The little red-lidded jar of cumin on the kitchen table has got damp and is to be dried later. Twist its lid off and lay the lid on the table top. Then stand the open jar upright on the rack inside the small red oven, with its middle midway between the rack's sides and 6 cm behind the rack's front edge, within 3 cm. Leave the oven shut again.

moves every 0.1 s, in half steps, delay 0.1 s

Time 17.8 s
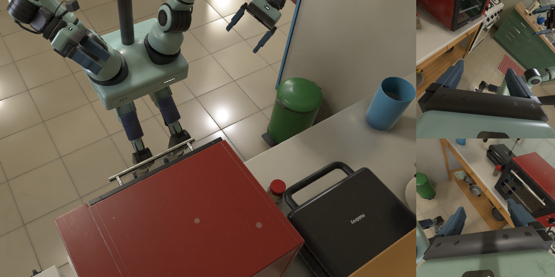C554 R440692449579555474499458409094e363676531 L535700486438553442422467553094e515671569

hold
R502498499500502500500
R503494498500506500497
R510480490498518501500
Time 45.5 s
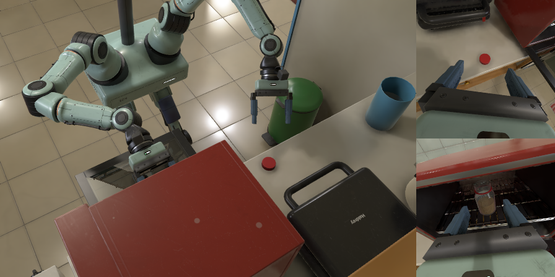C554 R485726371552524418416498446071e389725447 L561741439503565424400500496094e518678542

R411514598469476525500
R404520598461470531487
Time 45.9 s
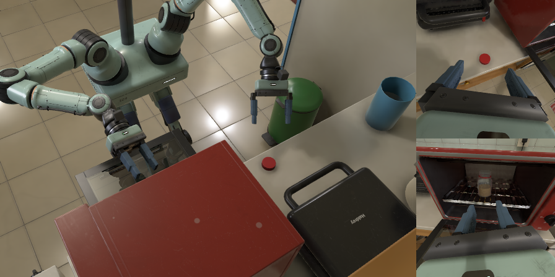C554 R469729389561516422427474437046e366723456 L561741439503565424400500496094e518678542

R400528599451462538500
R403530594451464538496
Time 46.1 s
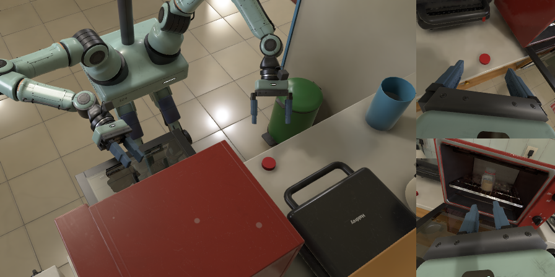C554 R460731398568513428438457434034e353723465 L561741439503565424400500496094e518678542

R414536585447466536500
R427542572444470536500
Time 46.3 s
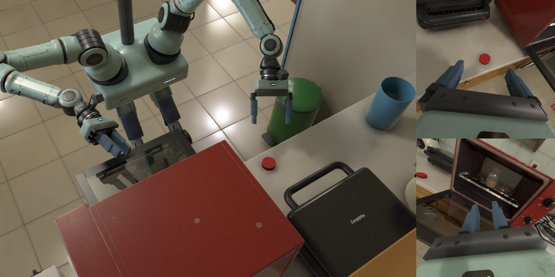C554 R451734407574511433451440436030e343724477 L561741439503565424400500496094e518678542

R443550557440474534500 L500500500
R453554547438478534500
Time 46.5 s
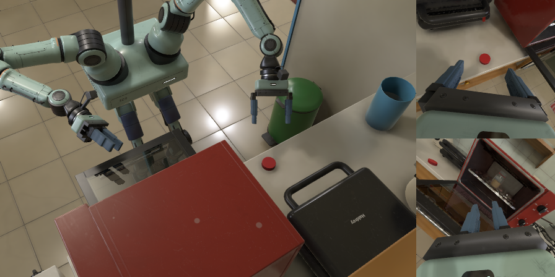C554 R444739414580507440467421448030e334731489 L561741440503565424400500496094e518678542

R461558541435480531500
R463560537435480531500
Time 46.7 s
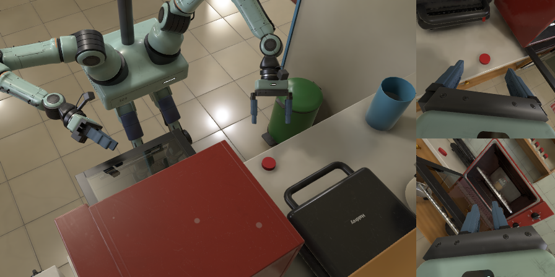C554 R441743417582504443476412459030e332735492 L561741440503565424400500496094e518678542

R468564533441482529500
R473570527447486526500
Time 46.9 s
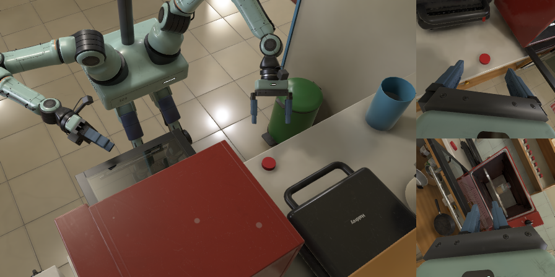C554 R438748421585501448487404477030e330744497 L561741440503565424400500496094e518678542

R487580515462492520500
R500588503474496513500
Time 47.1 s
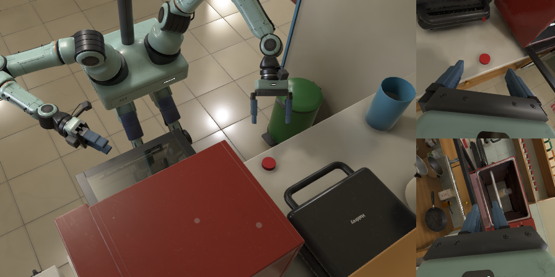C554 R435754423587499451495400492030e329753501 L561741440503565424400500496094e518678542

R517586489488500507500
R530576479
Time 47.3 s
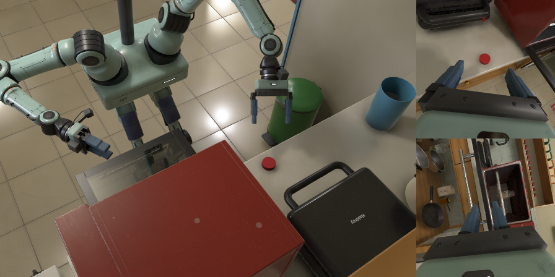C554 R436763423588499452499400500030e330761503 L561741440503565424400500496094e518678542

R545554473
R554532468
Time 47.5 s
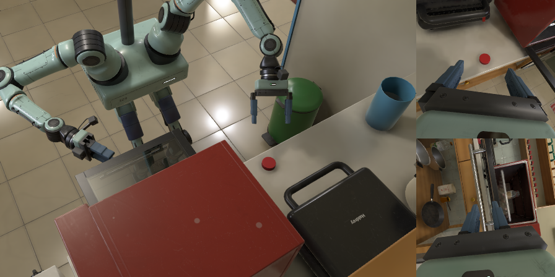C554 R439769421587499451499400501030e332767501 L561741440503565424400500496094e518678542

R554514468500502500500
R547504473
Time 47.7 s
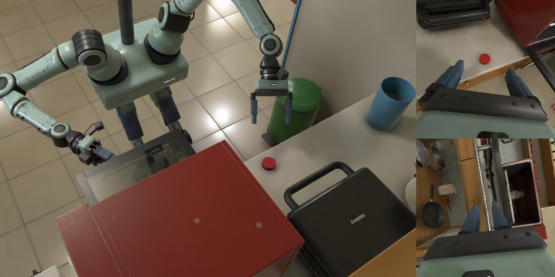C554 R444772418587499451499400501030e334770496 L561741440503565424400500496094e518678542

R531500481
R518500491
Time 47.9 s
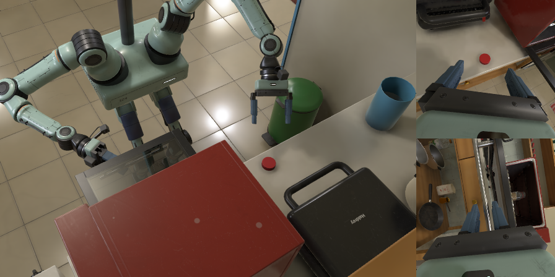C554 R449772415587499451499400501030e338770489 L561741440503565424400500496094e518678542

hold
R503500498501500502470
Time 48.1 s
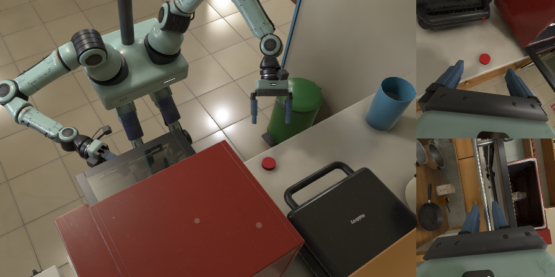C554 R449772415587499451499400501030e338770488 L561741440503565424400500496094e518678542

hold
hold
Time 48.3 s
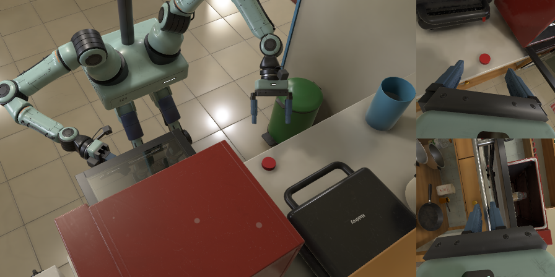C554 R450772415587499451500400501012e338770488 L561741440503565424400500496094e518678542

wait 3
R500494500
R500484500503500500500
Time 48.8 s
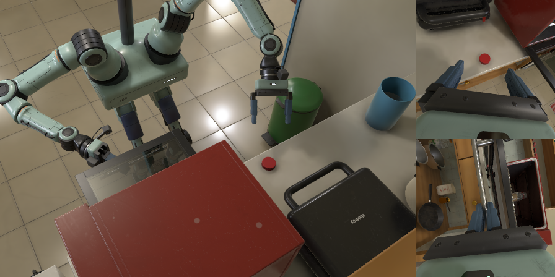C554 R449772415587500451500400501012e338769488 L561741440503565424400500496094e518678542

R498466501504500502500
R498448501507500505500
